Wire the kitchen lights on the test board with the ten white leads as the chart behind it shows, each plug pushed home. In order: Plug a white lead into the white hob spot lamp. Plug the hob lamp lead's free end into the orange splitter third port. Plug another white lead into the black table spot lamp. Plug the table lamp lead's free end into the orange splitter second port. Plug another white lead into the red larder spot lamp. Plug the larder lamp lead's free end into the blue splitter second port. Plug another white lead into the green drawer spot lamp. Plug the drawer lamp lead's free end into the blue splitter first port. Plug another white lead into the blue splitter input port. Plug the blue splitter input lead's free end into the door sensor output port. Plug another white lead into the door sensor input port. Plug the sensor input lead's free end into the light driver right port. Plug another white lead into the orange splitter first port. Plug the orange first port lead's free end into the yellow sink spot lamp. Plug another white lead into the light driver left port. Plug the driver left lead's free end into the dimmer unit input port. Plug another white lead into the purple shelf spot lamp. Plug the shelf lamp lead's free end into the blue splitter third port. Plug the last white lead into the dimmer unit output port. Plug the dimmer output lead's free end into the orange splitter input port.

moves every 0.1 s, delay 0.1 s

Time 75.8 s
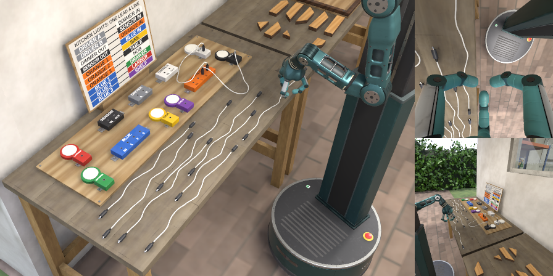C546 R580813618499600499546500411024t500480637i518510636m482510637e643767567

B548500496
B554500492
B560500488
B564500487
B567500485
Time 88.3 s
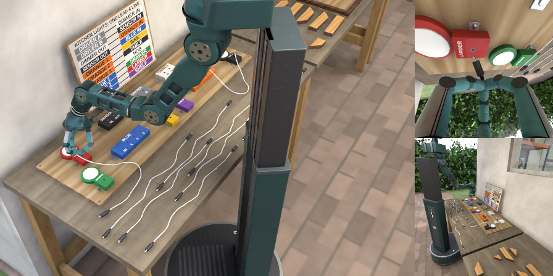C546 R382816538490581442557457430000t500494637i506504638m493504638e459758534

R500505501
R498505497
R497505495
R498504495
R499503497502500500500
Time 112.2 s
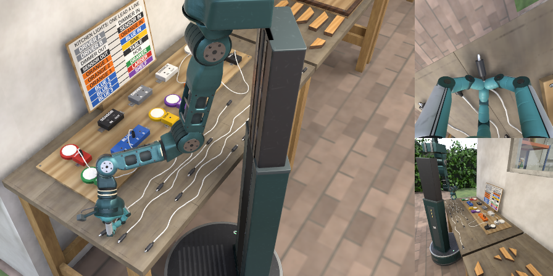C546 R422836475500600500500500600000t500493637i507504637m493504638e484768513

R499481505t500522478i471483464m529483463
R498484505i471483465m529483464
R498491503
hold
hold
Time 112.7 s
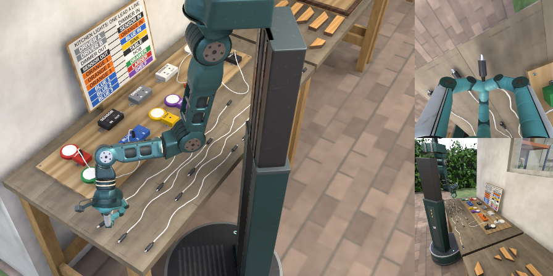C546 R422828477500600500500500600000t500496635i507504636m494504636e485768514

hold
R500486501502504497500
R499471504504510494500
R499458510505516490500
R500452519506520486500
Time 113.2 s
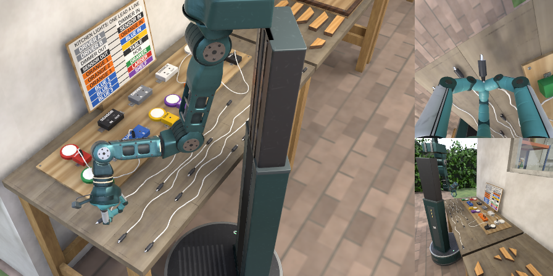C546 R422822478505600503507497600000t500496635i507504636m494504636e483767513

R501459535506522484500
R502474550506522483500
R503490558504522483500
R502503560503522483500
R498519552501521483500
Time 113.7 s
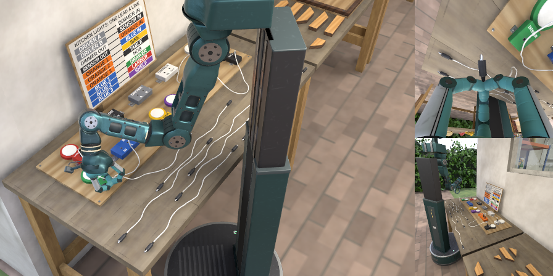C546 R423805498534594504542481589000t500496635i507504636m494504636e474765516

R494529541500519485500
R494527524500513490500
R495519510500507495500
R497510503501503498500
hold
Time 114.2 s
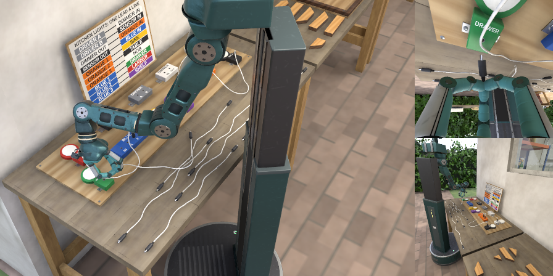C546 R422816516555583490560469574000t500496635i507504636m494504636e466762524

hold
hold
R500500500
R498500499500500503500
R494499498501500508500
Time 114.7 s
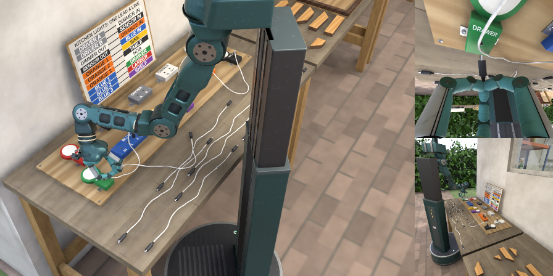C546 R422816516555583491561468573000t500496635i507504636m494504636e466762524

R490499496503500515500
R485500494504500522500
R483502494504500526500
R483505494504500527500
R486506495504500523500
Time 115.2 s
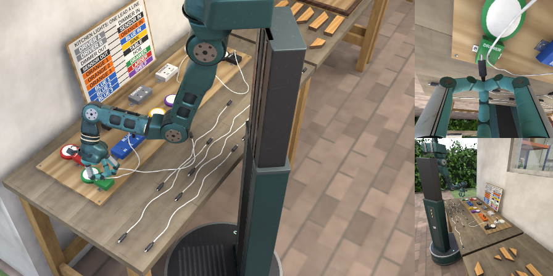C546 R414817514526596495568485572000t500496635i507504636m494504636e476766521

R491506497503500516500
R495508499501500509500
R498514500500500504500
R499519500
R500520500
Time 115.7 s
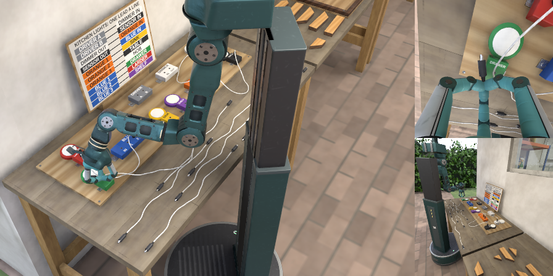C546 R409822513500600499570501572000t500496635i507504636m494504636e487768519

R501517502
R501509509
R502502514
R502500517
R502500517
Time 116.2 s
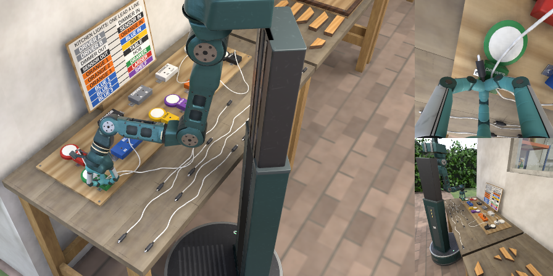C546 R409828516500600499570501572000t500496635i507504636m494504636e487768520

R502500517
R502496514
R501486507
R500477502
R500474500
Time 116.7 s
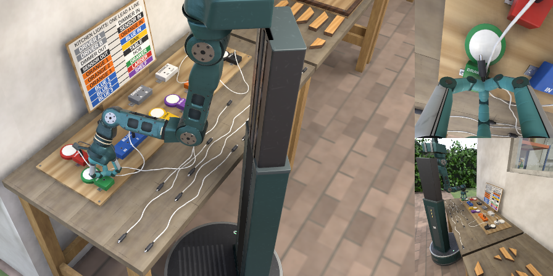C546 R410824524500600499570501572000t500496635i507504636m494504636e487768521

R500478500
R500488500
hold
hold
hold
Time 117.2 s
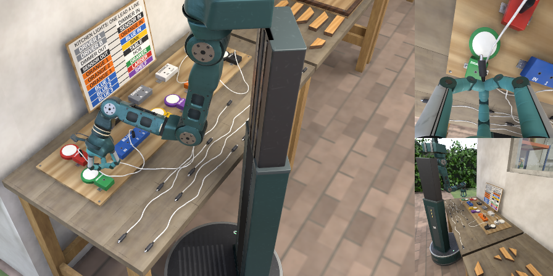C546 R410817524500600500570501572000t500496635i507504636m494504636e486768521

R501491498499500494500
R505482496498500487500
R514479492497500479500
R523482488496500474500
R526493486495500472500
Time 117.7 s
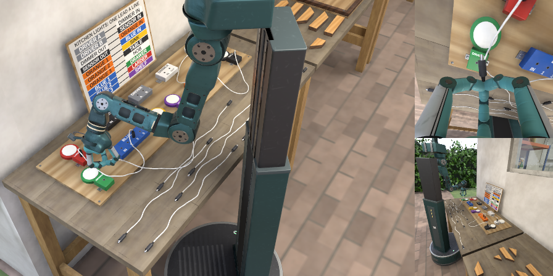C546 R414811522517598497569490572000t500496635i507504636m494504636e479767523

R522506486495500474500
R509515491496500478500
R496517498498500483500
R492513500499500490500
R495508500499500495500
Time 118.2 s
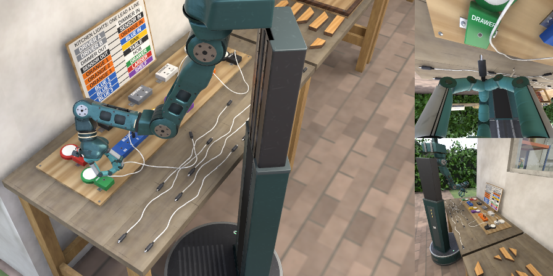C546 R422814516558581490559466573000t500496635i507504636m494504636e464762524

R498504500499500498500
hold
hold
hold
hold
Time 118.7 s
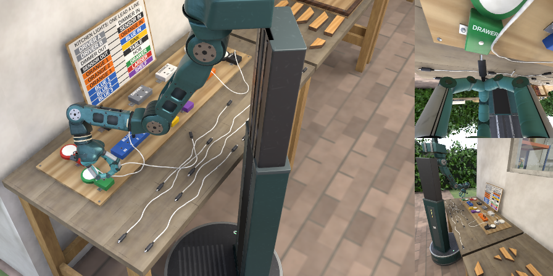C546 R421816516562578489558464574000t500496635i507504636m494504636e460760525

hold
R497502501
R494505502500500499500
R492506503
R492506503500500499500
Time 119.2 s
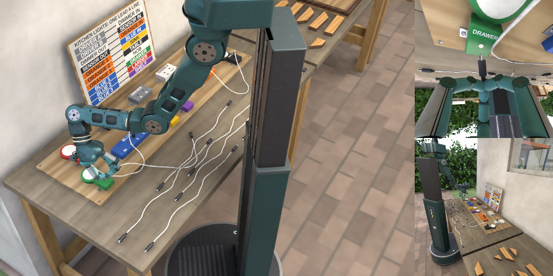C546 R420817517562578489557464574000t500496635i507504636m494504636e459759525

R497506501
R502505499
R506504498
R506504498
R503503499501500502500
